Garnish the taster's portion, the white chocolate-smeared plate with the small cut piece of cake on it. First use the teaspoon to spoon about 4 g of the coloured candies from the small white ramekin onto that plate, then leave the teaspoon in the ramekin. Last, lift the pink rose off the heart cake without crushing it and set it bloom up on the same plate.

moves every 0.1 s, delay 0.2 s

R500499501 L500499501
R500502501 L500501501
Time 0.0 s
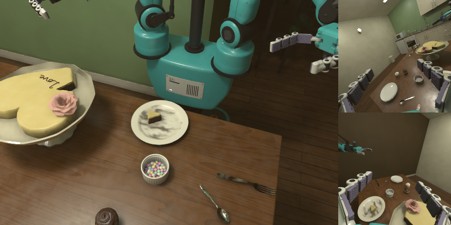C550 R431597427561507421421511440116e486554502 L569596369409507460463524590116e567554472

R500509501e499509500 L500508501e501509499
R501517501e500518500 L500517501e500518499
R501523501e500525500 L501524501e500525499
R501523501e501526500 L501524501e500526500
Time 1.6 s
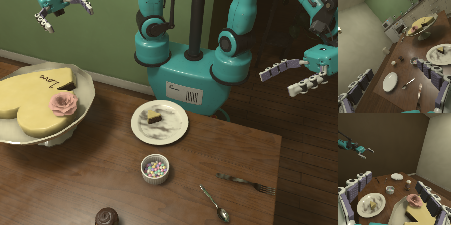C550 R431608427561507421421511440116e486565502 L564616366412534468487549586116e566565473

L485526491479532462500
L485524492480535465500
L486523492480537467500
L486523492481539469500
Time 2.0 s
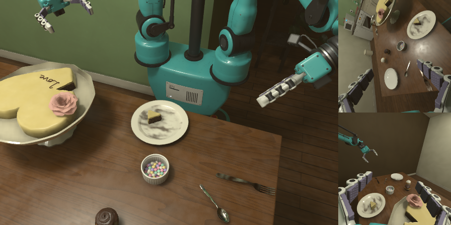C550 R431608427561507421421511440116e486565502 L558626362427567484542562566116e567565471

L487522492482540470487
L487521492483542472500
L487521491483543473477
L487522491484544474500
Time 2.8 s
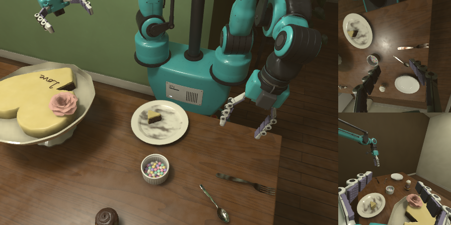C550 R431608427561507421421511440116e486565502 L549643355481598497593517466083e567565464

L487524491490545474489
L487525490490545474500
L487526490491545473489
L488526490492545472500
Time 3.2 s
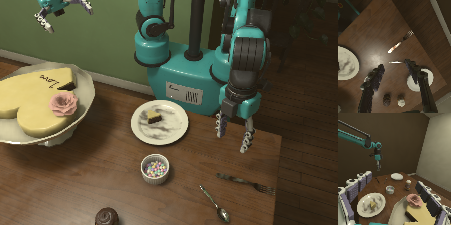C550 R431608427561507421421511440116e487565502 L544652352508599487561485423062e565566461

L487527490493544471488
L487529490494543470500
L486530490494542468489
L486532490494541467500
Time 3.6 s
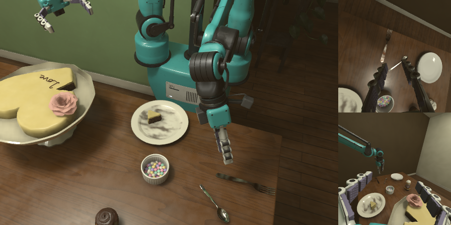C550 R431608427561507421421511440116e487565502 L540662348529590468504465406041e561566459

L485533490495539465500
L486535490496537463500
L485535490496535462500
L487531492496529466500
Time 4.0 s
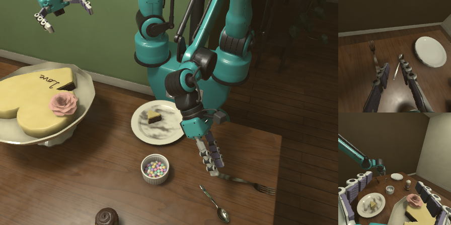C550 R431608427561507421421511440116e487565502 L535674344541572445446470421031e554568451

L490524494497522473500
L495515497498513482500
L497508498500507491500
L500503499500503496500
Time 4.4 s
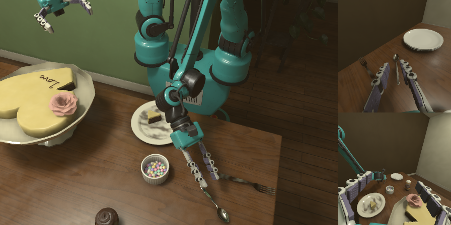C550 R431608427561507421421511440116e487565502 L530684341545552427416495445031e541576437

L501500500
L501499501500500500500
hold
hold
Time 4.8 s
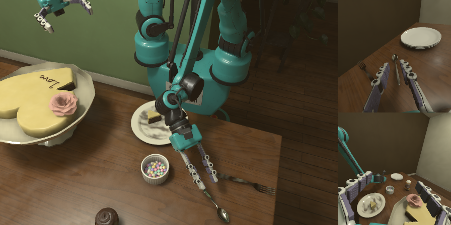C550 R431608427561507421421511440116e486565502 L530686341545549425414500449031e537579434

L501498500
L501499500
L502503499
L503508498
L504514495
L504519494
L504522494
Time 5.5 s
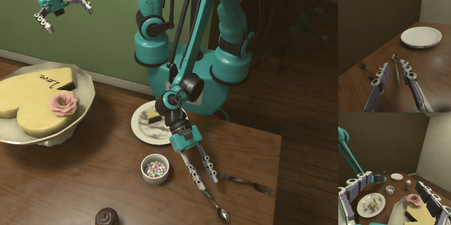C550 R431608427561507421421511440116e486565502 L530687340545550425414500449031e537580433

L504522495501500501500
L503519496
L503515498
L502511499
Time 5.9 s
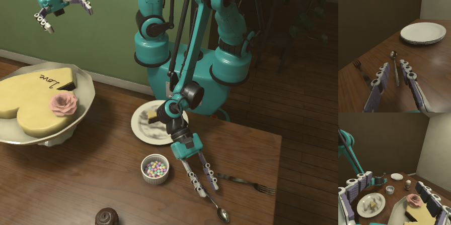C550 R431608427561507421421511440116e487565502 L531695338544550425414500449031e533585427

L502507500
L501504500
hold
L501502500500500500497
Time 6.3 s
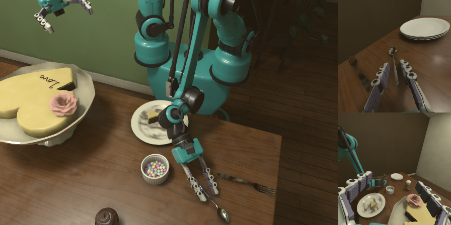C550 R431608427561507421421511440116e487565502 L532699337544550426414500449031e532588423

hold
hold
hold
hold
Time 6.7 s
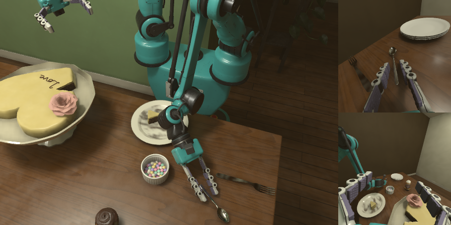C550 R431608427561507421421511440116e486565502 L532699337545549425414500449029e531589423

hold
L501502500501500501490
L501502500501500501490
L501502500501500501490
L501502500501500501490
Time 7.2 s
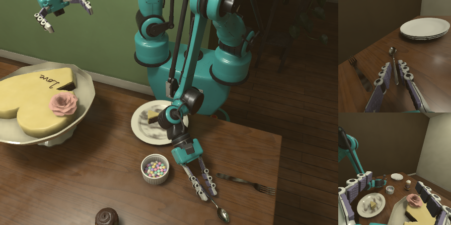C550 R431608427561507421421511440116e486565502 L532700337545549425414500449021e531589423

L501501500501501501494
L501501500501500501494
hold
hold
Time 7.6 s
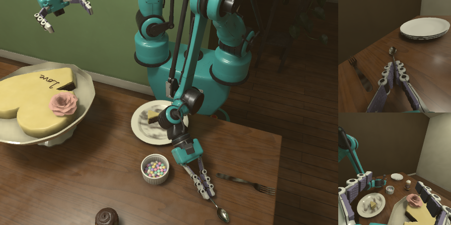C550 R431608427561507421421511440116e486565502 L532700337544550425414500449007e531589423

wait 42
L501499500
L501495500
L501487500
L501477500
L500471502499498505500
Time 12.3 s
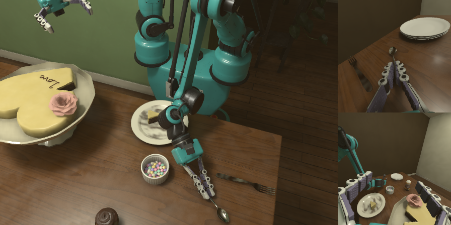C550 R431608427561507421421511440116e486565502 L532699337544550426414500449007e531589423

L498468504497493513500
L496469505494485524500
L493474507491477533500
L492478508490471540500
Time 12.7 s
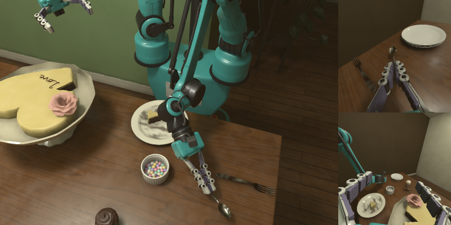C550 R431608427561507421421511440116e486565502 L531690338543553427417491444007e536582430

L491480509489467542500
L491479510490464542500
L491478510491463541500
L490477509491461540500
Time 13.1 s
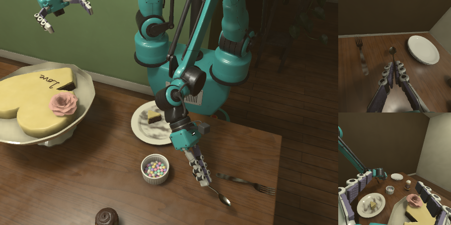C550 R431608427561507421421511440116e486565502 L528682340540564435454453425007e544574440

L491476509492460538500
L490476509493458537500
L491477510494457536500
L491477510494456534500
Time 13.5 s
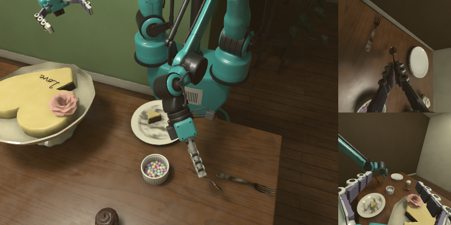C550 R431608427561507421421511440116e486565502 L524675343535576445518437424007e550570447

L491478510495455532500
L490479509496453531500
L490481509498452530500
L490483509498451528500
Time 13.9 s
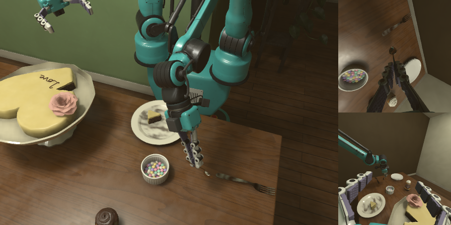C550 R431608427561507421421511440116e486565502 L520667347528586457575453454007e554568453

L491485510499451527500
L491488510501450525500
L491491510502449524500
L490495509503448522500
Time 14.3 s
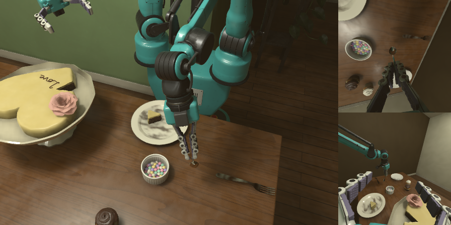C550 R431608427561507421421511440116e486565502 L517662350519593469598483508007e556567454

L490498509504448521500
L490501509505448520500
L490504510507447519500
L491508510509447517500
